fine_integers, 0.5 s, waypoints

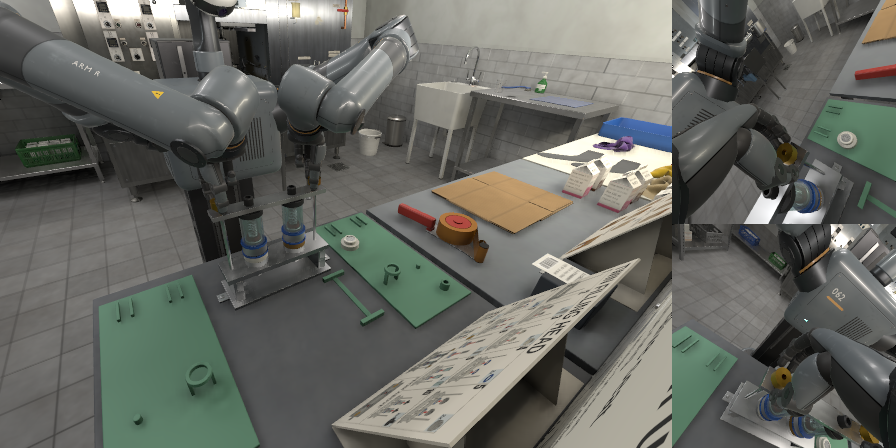R 355 -103 243, 1 -1 -100, -100 4 -1, 35, tips 17 21 123, 26 73 124, 6 73 125, -13 40 66. L 355 105 243, -1 -1 -100, 87 -50 -1, 36, tips 17 -21 123, 26 -73 125, 6 -73 124, -13 -40 67. Base. Camera 891 -209 527, -68 49 -55, 56 83 4
35532,-10310,24331,-21740,22672,-153,3543,1660,2116,12319,2591,7292,12427,560,7327,12454,-1309,4001,6622,35535,10498,24260,-27165,-15769,239,3572,1688,-2075,12343,2592,-7338,12512,560,-7257,12429,-1310,-4012,6659,0,0,0

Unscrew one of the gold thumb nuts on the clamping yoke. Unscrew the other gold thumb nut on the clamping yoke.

35464,-10329,24271,-5624,30843,-136,3540,1646,2096,12319,2588,7297,12424,560,7310,12454,-1333,4007,6561,35542,10628,24234,-31378,1881,64,3623,1675,-2033,12343,2556,-7349,12511,560,-7323,12421,-1323,-4011,6670,-12,0,0
